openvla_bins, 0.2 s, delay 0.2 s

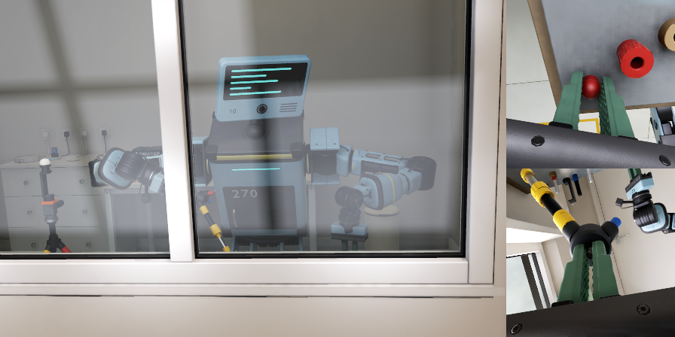R -175 77 1601, 91 41 -1, 12 -24 96, 6. L 317 300 1766, 5 99 16, -90 -3 44, 18. Base. Camera 643, -4 -98 -17

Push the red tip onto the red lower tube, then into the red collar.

128 128 128 128 128 128 0 119 105 103 128 128 128 1 128 128 128
